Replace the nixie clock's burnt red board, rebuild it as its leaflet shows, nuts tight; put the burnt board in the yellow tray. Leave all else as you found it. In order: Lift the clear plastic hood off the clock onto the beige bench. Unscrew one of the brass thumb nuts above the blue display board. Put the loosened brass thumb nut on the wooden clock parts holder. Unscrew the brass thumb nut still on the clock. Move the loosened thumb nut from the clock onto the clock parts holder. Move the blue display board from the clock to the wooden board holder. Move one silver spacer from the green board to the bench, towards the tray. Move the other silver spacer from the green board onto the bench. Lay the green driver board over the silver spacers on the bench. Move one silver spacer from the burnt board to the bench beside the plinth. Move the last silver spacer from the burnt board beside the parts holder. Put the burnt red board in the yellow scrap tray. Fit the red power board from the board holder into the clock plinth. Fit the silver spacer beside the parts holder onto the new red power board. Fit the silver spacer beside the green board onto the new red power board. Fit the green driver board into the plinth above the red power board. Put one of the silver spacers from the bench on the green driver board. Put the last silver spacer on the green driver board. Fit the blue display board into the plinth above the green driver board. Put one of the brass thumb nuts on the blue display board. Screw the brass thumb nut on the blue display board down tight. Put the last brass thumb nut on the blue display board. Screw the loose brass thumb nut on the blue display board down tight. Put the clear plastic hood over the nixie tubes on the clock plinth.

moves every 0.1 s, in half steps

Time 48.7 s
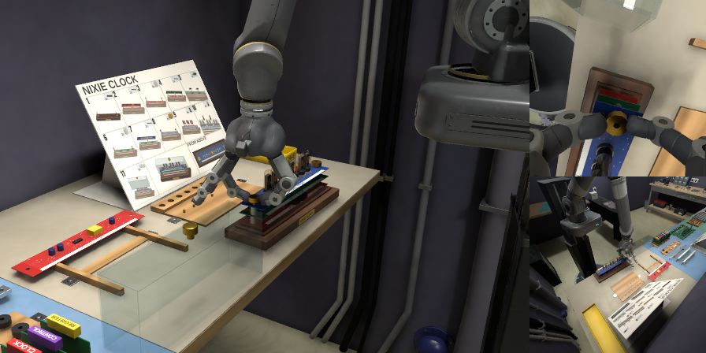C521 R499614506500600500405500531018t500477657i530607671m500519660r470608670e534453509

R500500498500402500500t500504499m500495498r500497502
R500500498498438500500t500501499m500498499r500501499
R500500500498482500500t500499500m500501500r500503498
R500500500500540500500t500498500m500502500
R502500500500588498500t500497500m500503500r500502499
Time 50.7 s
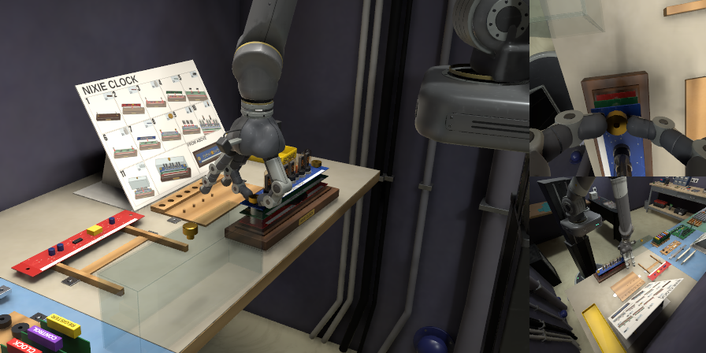C521 R500614506500600500426500567019t500477657i530611668m500519659r470611668e534452505

R500498498500394498500i500492505r500492505
R500500498500394498500i500492505r500492504
R500500498498402500500t500504499i500495502m500495498r500496502
R500500498498438500500t500501500i500501499m500498500r500502499e502502532
R500500500500482500500t500499500i500506497m500501500r500506497
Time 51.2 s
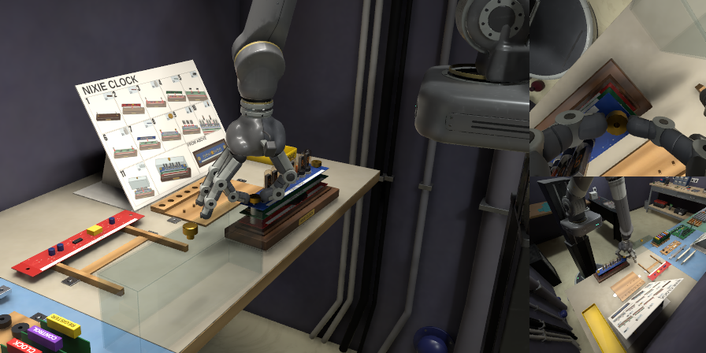C521 R499614506500600500404500474019t500477658i530600674m500519660r470601674e534453514

R500500500500540500500t500498500m500502500
R500500500500588500500t500496500m500503500
R502500500500606500500t500496500m500504500
R500500502500602500500i500501499r500501499
R500500502500576500500t500499500i500509493m500503500r500510493
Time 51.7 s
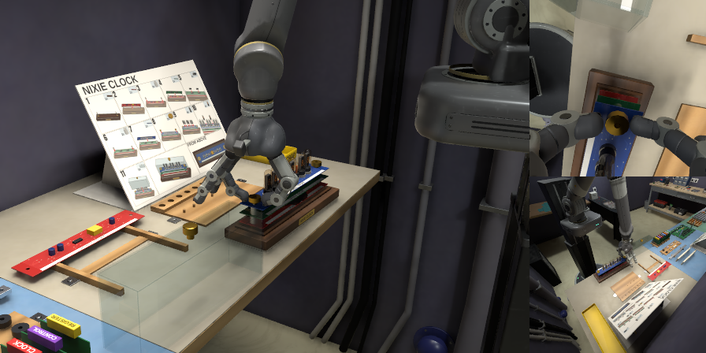C521 R500614506500600500411500545027t500473658i530606671m500524660r470606671e534452508

R500500500500548500500i500512492r500514490
R500500500500536500500i500514490r500514490
R502500502500534500500i500510492r500510492
R502502500500534500500
R500502500500540500500t500505500i500504496m500496500r500503497
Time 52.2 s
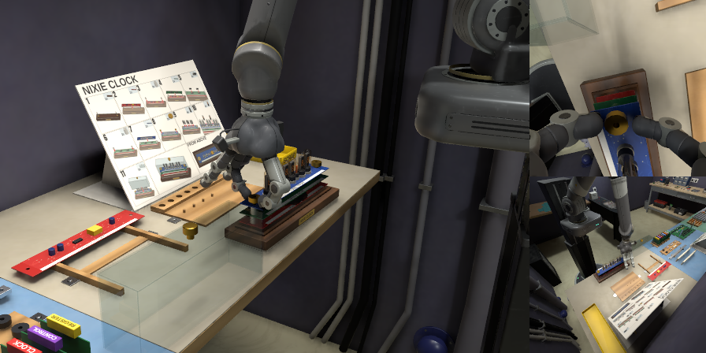C521 R500615506500600500436500577029t500472658i530621660m500525660r470621660e533453504

R500500500500566500500m500495500
R502498500500586500500
R502498500500562500500t500499500m500499500
R500500500500528500500t500500499i500503497m500498499r500502498
R500500502t500502498i500499500m500495497r500499501
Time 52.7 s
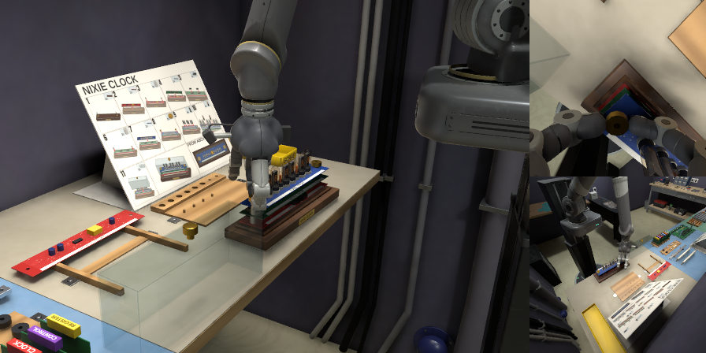C521 R500614506500600500485500599023t500475658i530621661m500521660r470621660e533453499

R500498500500490500500t500504498i500495504m500493497r500495504
R500498500500450500500i500494505r500492506
R500498500500410500500t500505498i500495504m500494498r500492506
R498498500500394500500i500496503r500492506
R498498500500392500500m500494498r500492505
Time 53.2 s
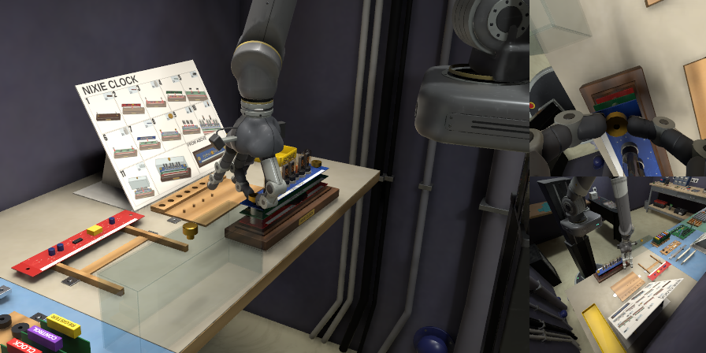C521 R500614506500600500433500575019t500477657i530611668m500519659r470612668e534452504

R500498500500394500500i500497502r500495503
R500498500500394500500t500504499r500497502e502500540
R500500498500394500500m500493497r500495503
R500500498500402500500
R500496498500442500500t500505498i500499501r500498501
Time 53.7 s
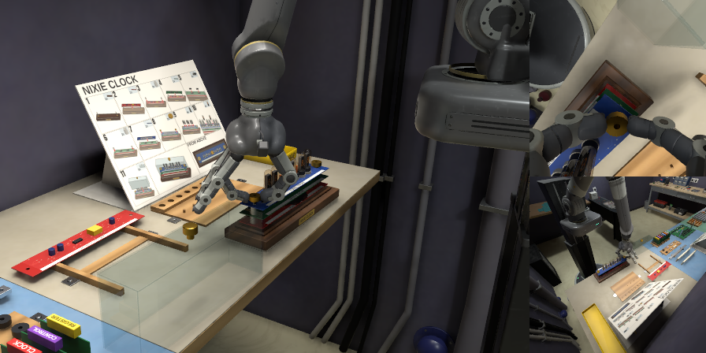C521 R499614506500600500402500482019t500477657i530608670m500519659r470603673e534452513

R500492500500482500500r500499500
R500490502
R500490500r500497501
Ri500502499r500496502
hold
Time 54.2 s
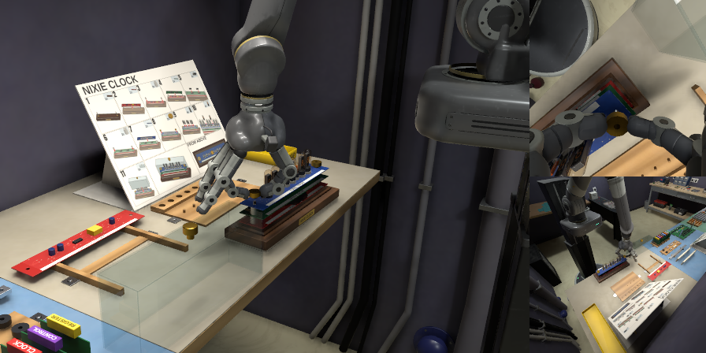C521 R499612506500600500404500474019t500477657i530606672m500519659r470600674e536451514

Rr500496502
hold
R502496500
R502476500
R500452502
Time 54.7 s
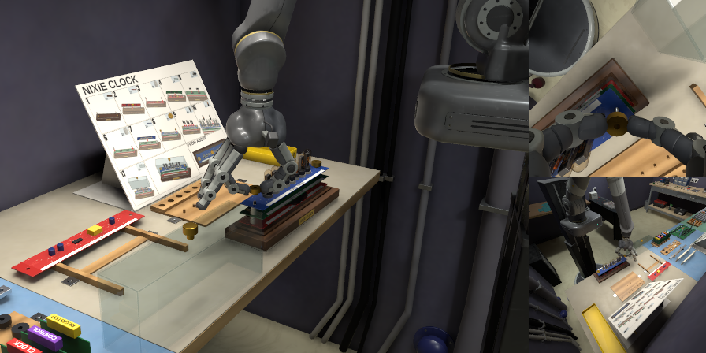C521 R500608506500600500403500474019t500477657i530608670m500519659r470596676e538450515

R495428508500498500500
R486420515500494498500
R466460538500484498500
R447510561498472500500
R437536574498466500500
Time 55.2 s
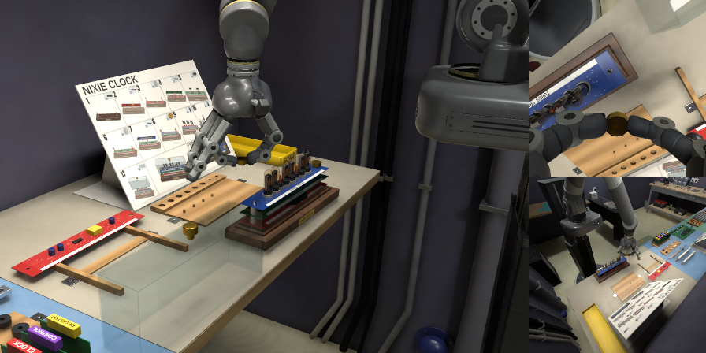C521 R491599516500600500409500459019t500477657i530608670m500519659r470596676e545445522

R437538576500466500500
R440536572500468500500
R438538572500468500500
R437540574502468502500
R440538572502468502500
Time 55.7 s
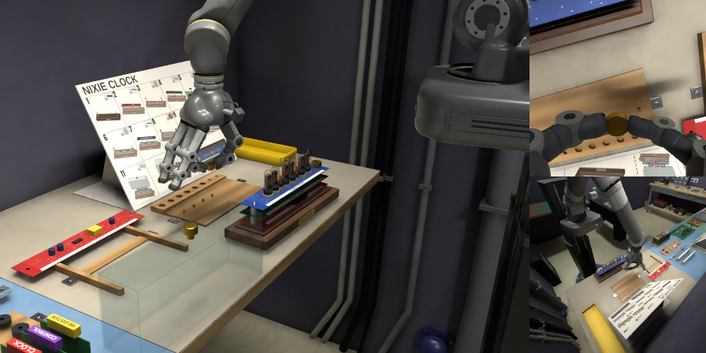C521 R474610537501600500427500432018t500477657i530608670m500519659r470596676e535461538

R440536572502466502500
R440538572500466502500
R442544568500470502500
R449552561502474502500
R470560537502482502500
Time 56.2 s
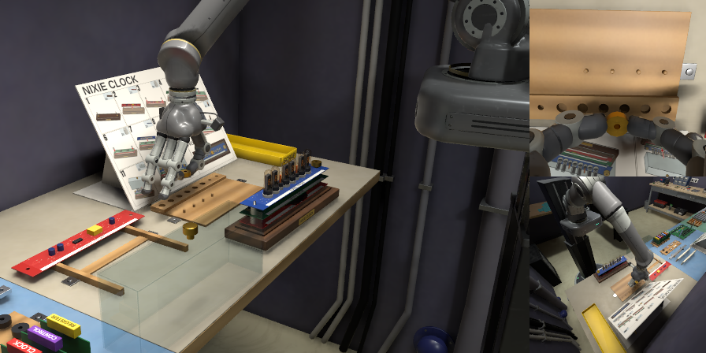C521 R458623555501600500449500414018t500477657i530608670m500519659r470596676e528481551

R489564513
R498550502
R500528498t500503499m500494498r500499500
R500510498t500501500m500498500
R500502500500498500500t500499500m500501500r500501500
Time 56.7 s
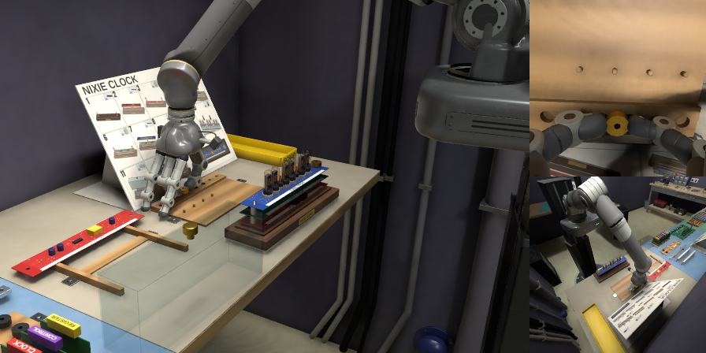C521 R457632556500600500450500413020t500477658i530608670m500520660r470596676e524490552

Rt500498500m500502500r500500501
Rt500496499m500503499
Rt500496500m500504499r500499500
Rt500497500r500501499
Rm500502500r500501499
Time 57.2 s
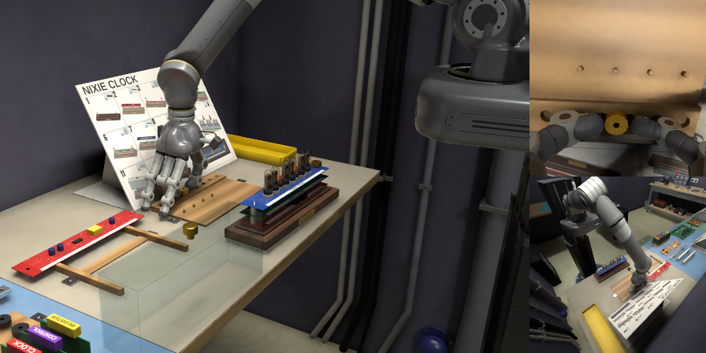C521 R457632556500600500451500413029t500472657i530608670m500525659r470597676e524490553

Rr500500499
Rr500499500
hold
Rr500499501
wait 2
R500474498i500508494m500501500r500514492
R504446498502504500500t500499500r500515492
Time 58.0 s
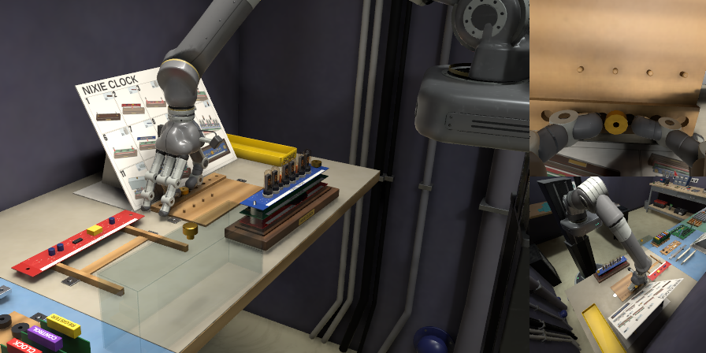C521 R458632556500600499451500413029t500472657i530608670m500525659r470597676e525489552

R524430503502522500500i500509493m500502501r500524484
R548432505500542500500i500510492
R568446508498560500500i500508493r500511491
R581464509498572498500i500506495e541436493
R584472507498576498500e540442486
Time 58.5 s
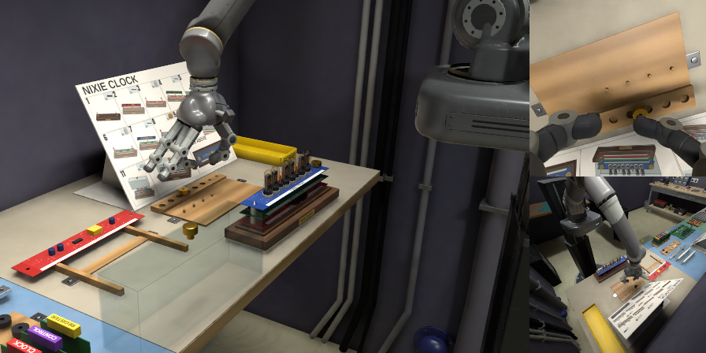C521 R472614557499600500418500443032t500471657i530622660m500526660r470623658e535469549

R584472507500578498500i500504497r500501499e538442480
R584470507500578498500i500502498e539444478
R584470507500576498500e539446476
R585472510498576498500e539450474
R583472509498576500500i500502498e539454472
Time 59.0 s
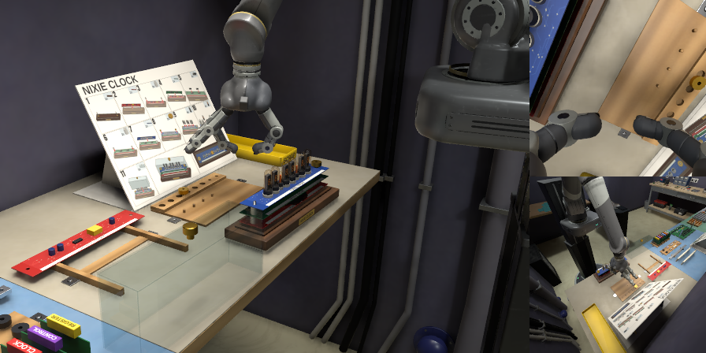C521 R496606559500600500401500516032t500471657i530623659m500527660r470624657e546453543

R584470507500576500500e541456472
R584472507500576498500i500503497
R584478507498576498500
R584484507498576498500
R584492507500576498500
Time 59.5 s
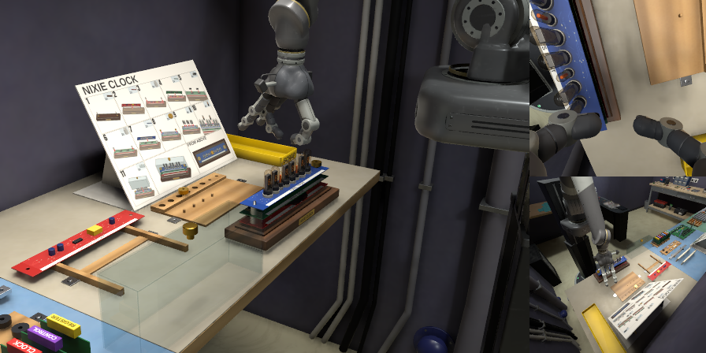C521 R519599561499600500439500579032t500471657i530622659m500527660r470624657e557443536

R580498507500574498500
R566500505500558498500
R548500505500542500500
R524500503500522500500
hold
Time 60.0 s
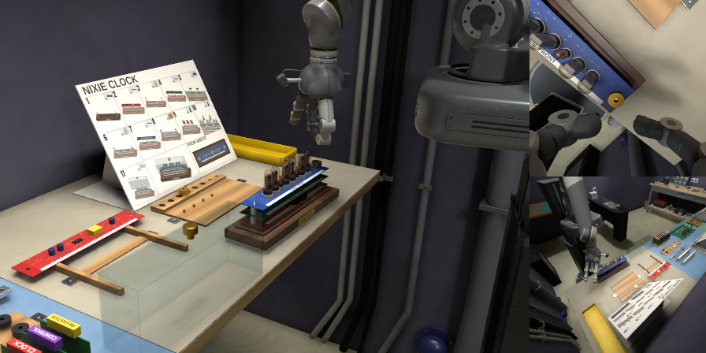C521 R535599563499600500484500599032t500471657i530622659m500527660r470624657e562439534

R500500500
hold
R500504500
R500522500
R498542498
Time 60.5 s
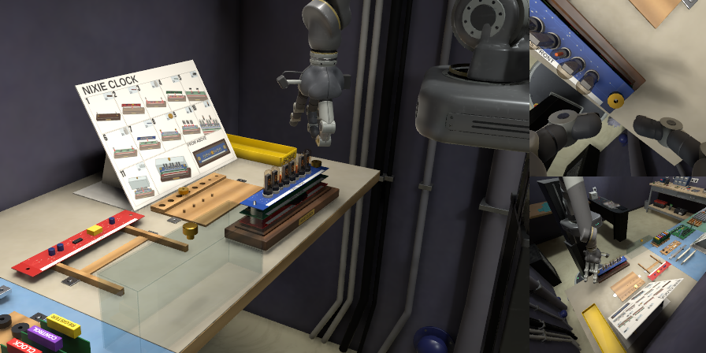C521 R535600563499600500484500599032t500471657i530622659m500527660r470624657e561441535

R500556500
R500560500
R500548498500500500500
R500530500
R500512500
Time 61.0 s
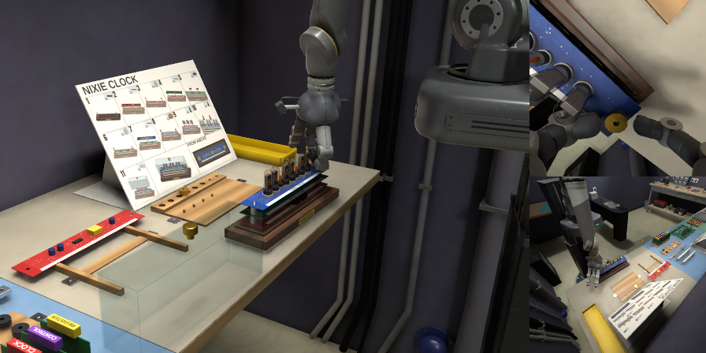C521 R535615562500600500483500599032t500471657i530622659m500527660r470624657e552450544

hold
hold
R500500500t500504501i500502498m500496500
Rt500512501m500488500
Rt500508501m500492500
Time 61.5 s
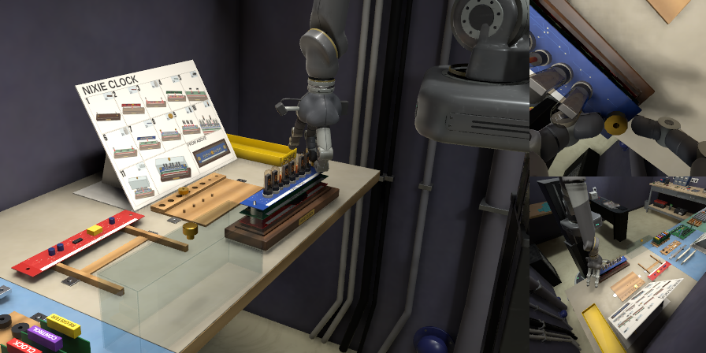C521 R535615562500600500484500599024t500475658i530621660m500522660r470624657e552450544

Rt500503498i500502498m500494497r500498502
Rt500508494i500499501m500485490r500494505
Rt500515490i500496504m500476483r500493506
R500500500500492500500t500516490i500493506m500476484r500492506
R500498500500454500500t500518490i500492506m500474484r500492506
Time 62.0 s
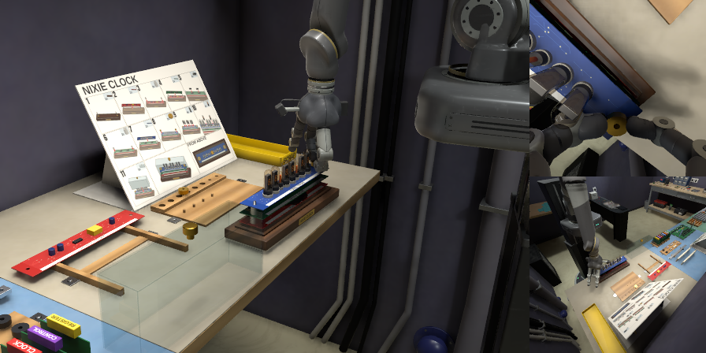C521 R535615562500600500483500599018t500477657i530618663m500519658r470619662e552450544

R500496502500412500500i500492506r500492506
R500496502500396500500t500517491i500493505r500492505
R498498500500394500500m500474485r500492505
R498498500500392500500i500498501r500492505
R498498500500394500500r500492505
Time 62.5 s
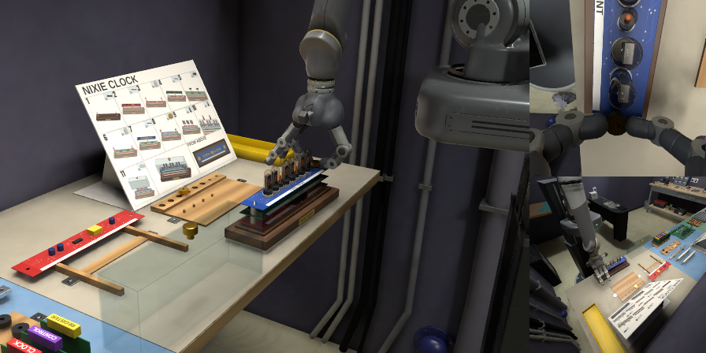C521 R535615562500600500409500541017t500478657i530607671m500518658r470605671e555450548

R498498498500394500500i500499500
R498498498500400500500t500514493i500498501m500480489r500498501
R498500500498436500500t500505498i500500501m500492497r500502499
R498500500500484500500t500499500i500501500m500500501r500504498
R498500500500542500500t500498500m500501500
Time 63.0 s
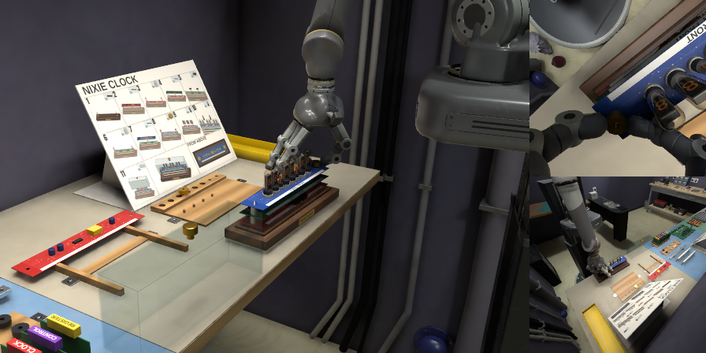C521 R535615562500600500404500473019t500476658i530607671m500519660r470602673e559451552

R498500500500588500500t500497499m500502499
R500500500500606500500t500496500m500504499
R504500502500600500500t500496500i500506496m500506500r500510493
R512498517500562500500i500510492r500511492
R523498527500524500500t500499500i500508494m500503501r500512491
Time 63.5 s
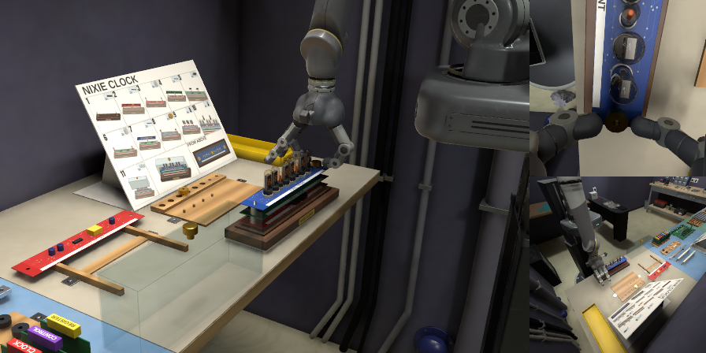C521 R535615563500600500413500549028t500472657i530610669m500524659r470609669e556450549

R533498508t500501501i500506495r500512491
R534498484i500513489r500510492
R506500479t500501500i500512490
R479500486i500511491r500502498
R472502481r500504496
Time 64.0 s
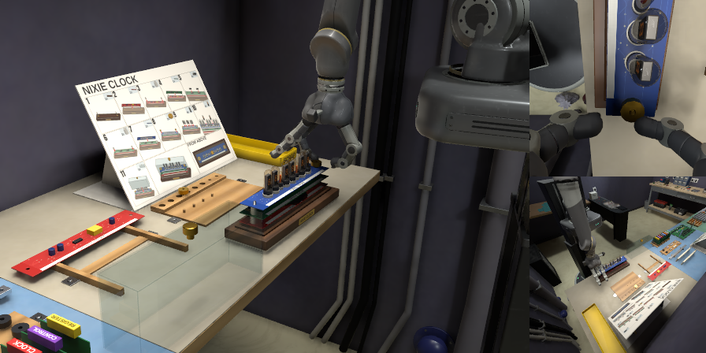C521 R539614563500600500416499554032t500472658i530621661m500528660r470621660e558449549

R477502469m500497499
R494500461
R500500468m500496499
R468500498m500495499r500503497
R438500529m500495499
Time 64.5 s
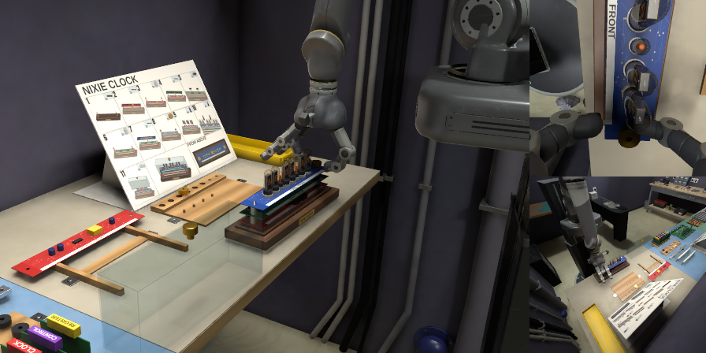C521 R533614557500600500415500553030t500472657i530625657m500526660r470622660e553449544

R466500530m500499500
R516500518m500501500
R534500524r500503497
R526500535t500501500
R505502543
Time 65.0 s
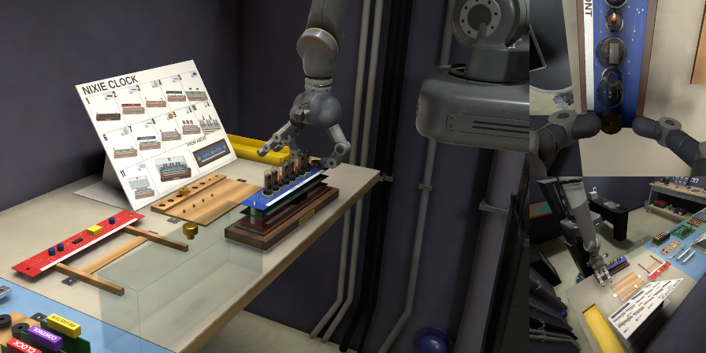C521 R534614564500600500416500553031t500470658i530625657m500525660r470620661e555450548

R496500538r500503497
R526500501t500504499
R556500464r500503497
R532498463t500502500r500503497
R488498481r500503497
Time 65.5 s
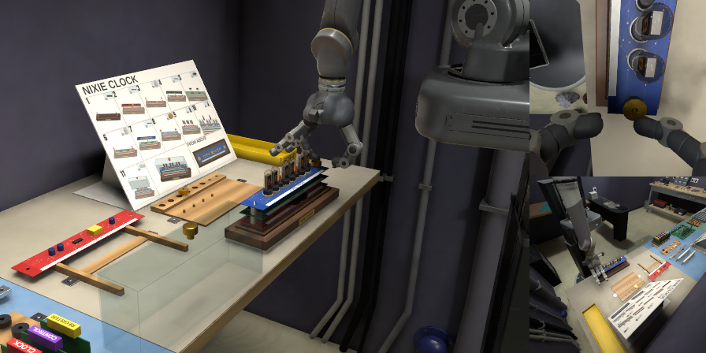C521 R541614563499600501415499553031t500473658i530625657m500528661r470618663e558449549

R472502481t500499500r500503497
R479502470m500497499
R494500463r500505496
R500500468m500496499
R468500498m500494498r500506495
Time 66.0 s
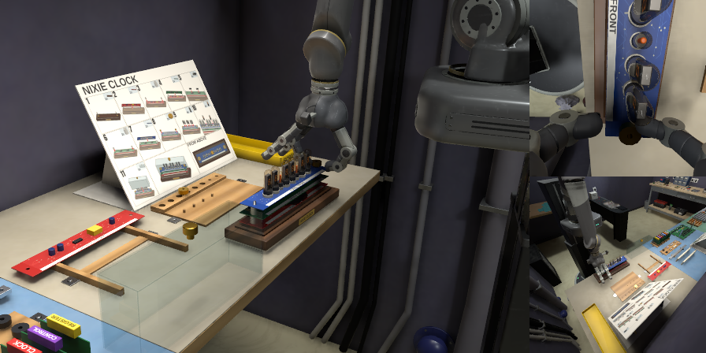C521 R536615556500600500415500553033t500472658i530625657m500529661r470619662e554449544

R438500529r500505496
R466500530m500499499r500504496
R516500518m500501500r500503497
R534500522t500501500m500502501
R526500535
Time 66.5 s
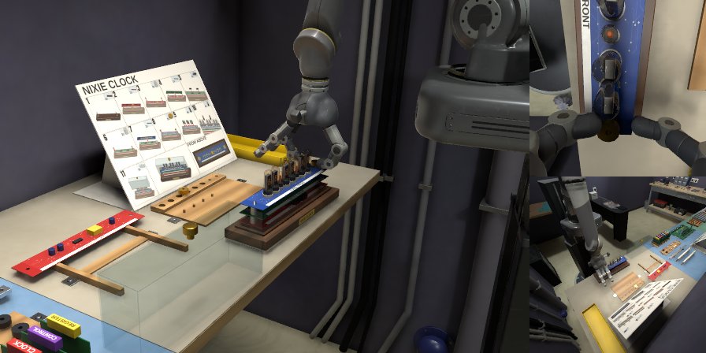C521 R532614562500600500415500553031t500471658i530625657m500525660r470624657e554450547

R507500543t500502500
R498500538
R526500501t500504499
R554500464t500505499
R532498463t500502499
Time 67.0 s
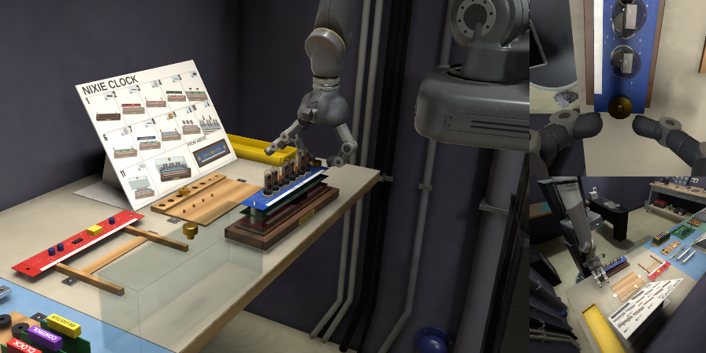C521 R538615566500600500415500553030t500472658i530625657m500526660r470624657e558450550

R490498481
R472502481t500499500m500498499
R477502469m500497498
R494500463m500496498
R504500466
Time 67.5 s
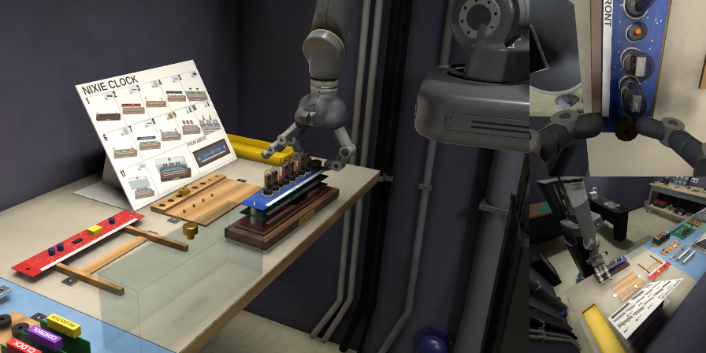C521 R536615558500600500415500553033t500473658i530625657m500529661r470624657e554449545

R487500487m500494498
R473500511
R487500529m500498500
R510500533m500501501
R513500524m500502501
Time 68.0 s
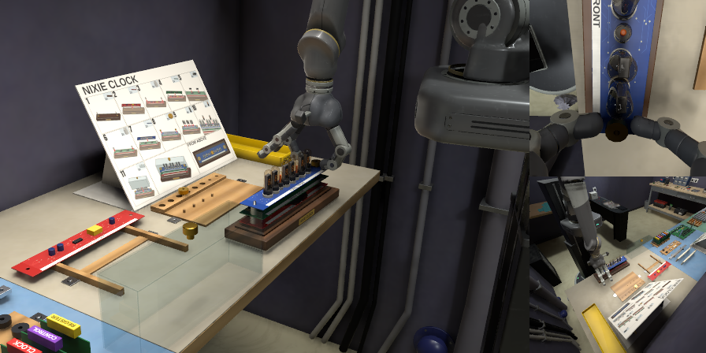C521 R534615561500600500415500553028t500472658i530625657m500524660r470624657e554450546

hold
hold
hold
R512498517
R523500529
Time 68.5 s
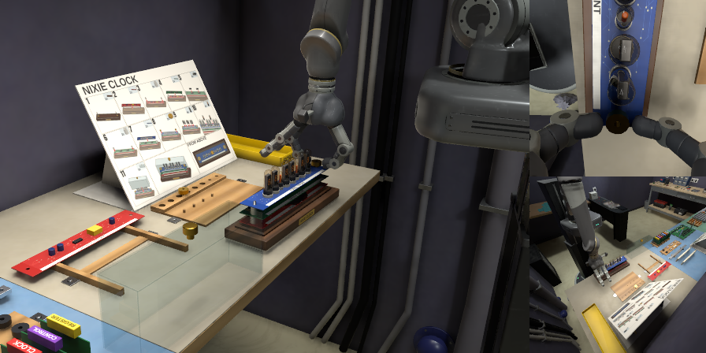C521 R536615563500600500415500553029t500472658i530625657m500525660r470624657e556450548

R531500510
R532500483
R506498479
R479500486
R472502479
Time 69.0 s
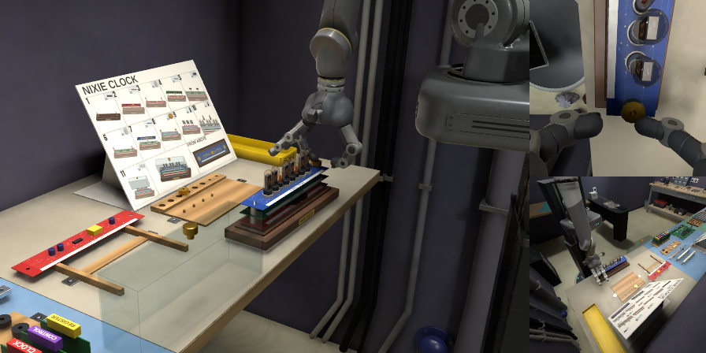C521 R539614563500600500416499554032t500472658i530625657m500528661r470624657e557449548

R479500468m500497499
R492500461m500496499
R498500468m500495498
R468500500m500494498
R440500530m500494498e492514517
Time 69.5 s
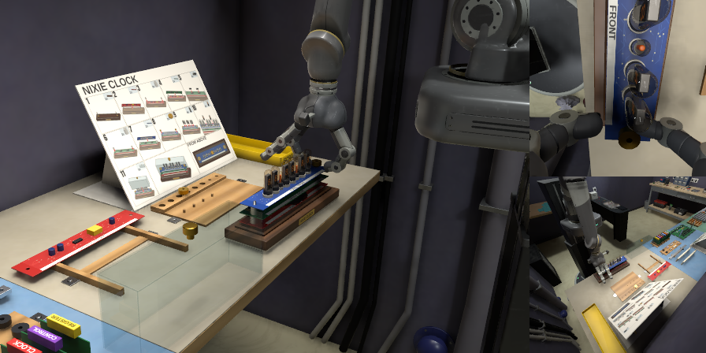C521 R533614557500600500415500553030t500472658i530625657m500525660r470624657e553449544

R467502528m500499500e504510521
R514500518m500501500e513502513
R532498522m500502501
R526500535
R507502543t500502499
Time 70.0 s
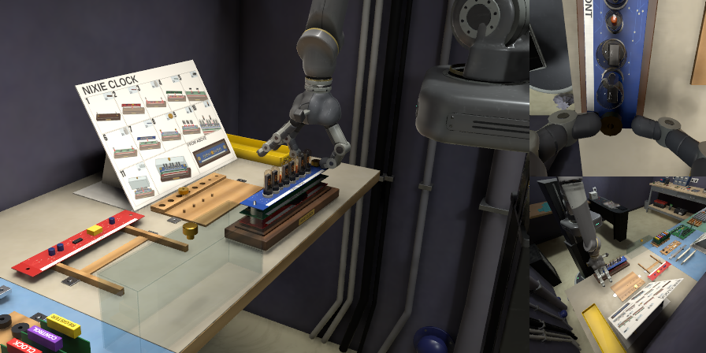C521 R533614563500600500416500553031t500471659i530625657m500525660r470625657e556450549

R498500536
R526498501t500504499
R554500466
R532500463
R488498479t500500499
